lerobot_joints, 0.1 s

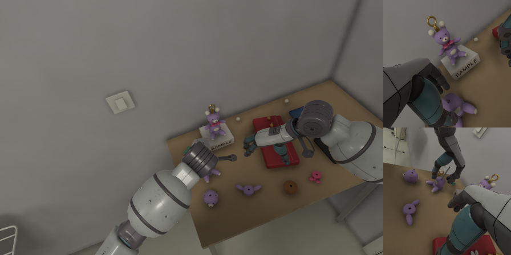R joints 71 18 -54 107 59 -80 -8, 612 143 101, 0 -1 -100, 25 97 -1, 119, tips 21 -14 152, 30 130 154, 6 130 155. L joints 31 57 -15 129 28 -87 57, 592 371 71, 1 2 -100, -94 -33 -2, 56, tips 21 -18 153, 30 -95 155, 5 -95 155. Torso joints 485. Base. Camera 128 224 872, 61 22 -76, 15 -98 -16
{"right_j1.pos": 70.8, "right_j2.pos": 18.4, "right_j3.pos": -54.2, "right_j4.pos": 106.8, "right_j5.pos": 59.1, "right_j6.pos": -79.8, "right_j7.pos": -7.6, "right_grip.pos": 100, "right_thumb_x.pos": 21.3, "right_thumb_y.pos": -13.6, "right_thumb_z.pos": 151.9, "right_index_x.pos": 29.9, "right_index_y.pos": 129.6, "right_index_z.pos": 153.6, "right_middle_x.pos": 5.8, "right_middle_y.pos": 130.3, "right_middle_z.pos": 154.5, "left_j1.pos": 30.7, "left_j2.pos": 57.2, "left_j3.pos": -14.6, "left_j4.pos": 129.1, "left_j5.pos": 28.4, "left_j6.pos": -86.8, "left_j7.pos": 56.5, "left_grip.pos": 47, "left_thumb_x.pos": 20.9, "left_thumb_y.pos": -18.5, "left_thumb_z.pos": 153.5, "left_index_x.pos": 29.7, "left_index_y.pos": -95.1, "left_index_z.pos": 154.6, "left_middle_x.pos": 5.4, "left_middle_y.pos": -95.2, "left_middle_z.pos": 154.6, "t1.pos": 485.0, "forward.pos": 0.0, "left.pos": 0.0, "turn_left.pos": 0.0}

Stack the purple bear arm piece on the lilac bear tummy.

{"right_j1.pos": 70.7, "right_j2.pos": 18.4, "right_j3.pos": -54.3, "right_j4.pos": 106.8, "right_j5.pos": 59.1, "right_j6.pos": -79.8, "right_j7.pos": -7.6, "right_grip.pos": 100, "right_thumb_x.pos": 21.2, "right_thumb_y.pos": -13.5, "right_thumb_z.pos": 151.9, "right_index_x.pos": 30.0, "right_index_y.pos": 129.5, "right_index_z.pos": 153.6, "right_middle_x.pos": 5.7, "right_middle_y.pos": 130.2, "right_middle_z.pos": 154.5, "left_j1.pos": 34.6, "left_j2.pos": 57.9, "left_j3.pos": -13.3, "left_j4.pos": 130.7, "left_j5.pos": 32.4, "left_j6.pos": -91.4, "left_j7.pos": 55.8, "left_grip.pos": 52, "left_thumb_x.pos": 21.8, "left_thumb_y.pos": -15.8, "left_thumb_z.pos": 153.5, "left_index_x.pos": 29.6, "left_index_y.pos": -98.7, "left_index_z.pos": 154.4, "left_middle_x.pos": 5.4, "left_middle_y.pos": -99.5, "left_middle_z.pos": 154.6, "t1.pos": 485.1, "forward.pos": 0.0, "left.pos": -0.1, "turn_left.pos": 0.0}
